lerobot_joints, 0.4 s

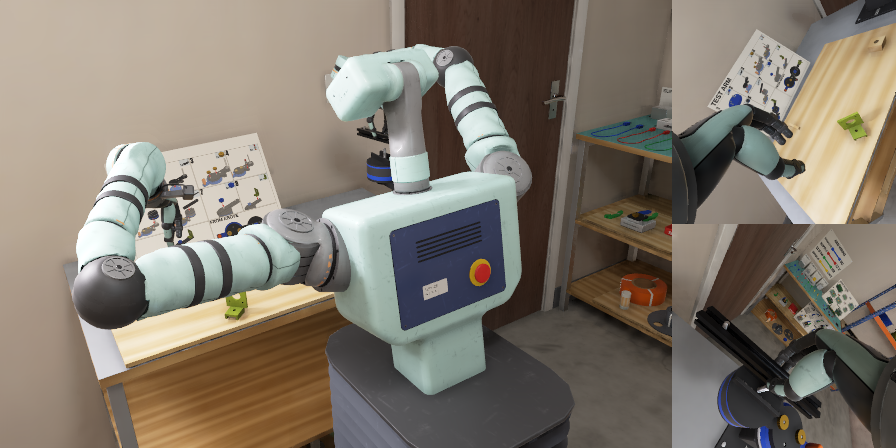R joints 140 48 -131 68 -111 122 -103, 587 -285 266, -1 1 -100, -5 -100 -1, 15, tips 13 25 104, 20 53 105, 5 53 105. L joints 117 134 -84 135 136 -78 24, 341 360 229, 0 0 -100, -91 42 0, 32, tips 12 -17 105, 20 -62 106, 6 -62 105. Torso joints 192. Base. Camera -696 574 692, 80 -44 -41, -50 -86 -5
{"right_j1.pos": 140.4, "right_j2.pos": 47.5, "right_j3.pos": -131.2, "right_j4.pos": 68.0, "right_j5.pos": -111.3, "right_j6.pos": 122.4, "right_j7.pos": -103.5, "right_grip.pos": 19, "right_thumb_x.pos": 13.0, "right_thumb_y.pos": 24.7, "right_thumb_z.pos": 104.1, "right_index_x.pos": 19.6, "right_index_y.pos": 52.6, "right_index_z.pos": 105.2, "right_middle_x.pos": 5.4, "right_middle_y.pos": 52.8, "right_middle_z.pos": 105.1, "left_j1.pos": 117.5, "left_j2.pos": 134.1, "left_j3.pos": -84.3, "left_j4.pos": 134.9, "left_j5.pos": 136.4, "left_j6.pos": -77.8, "left_j7.pos": 24.2, "left_grip.pos": 40, "left_thumb_x.pos": 12.3, "left_thumb_y.pos": -16.6, "left_thumb_z.pos": 105.1, "left_index_x.pos": 20.3, "left_index_y.pos": -61.7, "left_index_z.pos": 105.6, "left_middle_x.pos": 5.5, "left_middle_y.pos": -61.7, "left_middle_z.pos": 105.4, "t1.pos": 191.6, "forward.pos": 0.0, "left.pos": 0.0, "turn_left.pos": 0.0}

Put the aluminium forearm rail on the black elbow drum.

{"right_j1.pos": 139.7, "right_j2.pos": 47.7, "right_j3.pos": -130.9, "right_j4.pos": 68.6, "right_j5.pos": -111.5, "right_j6.pos": 121.5, "right_j7.pos": -102.1, "right_grip.pos": 1, "right_thumb_x.pos": 14.0, "right_thumb_y.pos": 35.8, "right_thumb_z.pos": 101.1, "right_index_x.pos": 18.7, "right_index_y.pos": 46.6, "right_index_z.pos": 103.3, "right_middle_x.pos": 5.2, "right_middle_y.pos": 47.8, "right_middle_z.pos": 103.2, "left_j1.pos": 117.5, "left_j2.pos": 134.1, "left_j3.pos": -84.3, "left_j4.pos": 134.9, "left_j5.pos": 136.4, "left_j6.pos": -77.9, "left_j7.pos": 24.2, "left_grip.pos": 41, "left_thumb_x.pos": 12.5, "left_thumb_y.pos": -15.9, "left_thumb_z.pos": 105.1, "left_index_x.pos": 20.3, "left_index_y.pos": -61.7, "left_index_z.pos": 105.6, "left_middle_x.pos": 5.5, "left_middle_y.pos": -61.9, "left_middle_z.pos": 105.4, "t1.pos": 191.6, "forward.pos": 0.0, "left.pos": 0.0, "turn_left.pos": 0.0}
